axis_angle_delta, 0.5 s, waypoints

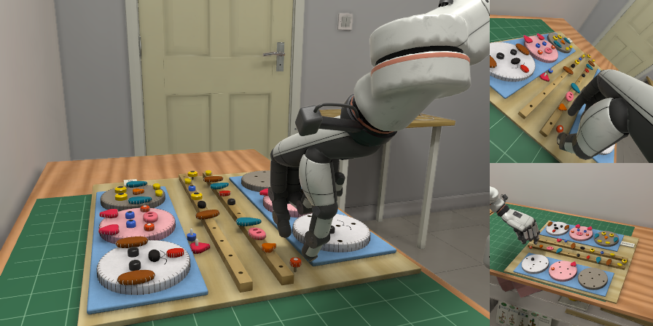R 670 4 68, 1 -9 -100, 17 -98 9, 23, tips 21 35 177, 22 98 178, 9 62 105, -14 57 94, -30 55 84. Base. Camera 909 497 321, -30 -92 -26, -95 31 1

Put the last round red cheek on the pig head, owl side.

position: -0.1 0.0 -3.2; gripper: 2.3; thumb: 0.0 0.0 0.0; index: 0.0 -0.1 0.0; middle: 0.0 0.0 0.0; ring: 0.0 0.0 0.0; little: 0.0 0.0 0.0
